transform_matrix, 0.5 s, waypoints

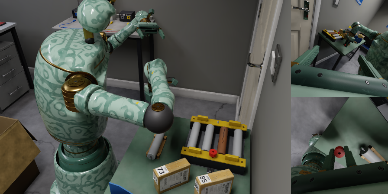R 401 -108 61, 0 0 -100, 55 -83 1, 26. L 409 332 237, 25 -95 -17, -95 -28 17, 110. Base. Camera 358 -1017 760, 0 83 -56, 100 -3 -4
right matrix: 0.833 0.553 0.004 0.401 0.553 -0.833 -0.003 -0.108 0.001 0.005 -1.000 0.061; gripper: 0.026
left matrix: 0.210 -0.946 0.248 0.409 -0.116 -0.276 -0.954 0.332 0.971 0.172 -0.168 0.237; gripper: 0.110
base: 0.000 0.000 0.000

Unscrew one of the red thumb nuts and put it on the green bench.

right matrix: 0.871 0.491 0.001 0.393 0.491 -0.871 -0.005 -0.106 -0.001 0.005 -1.000 0.018; gripper: 0.040
left matrix: 0.210 -0.946 0.248 0.409 -0.116 -0.276 -0.954 0.331 0.971 0.172 -0.168 0.237
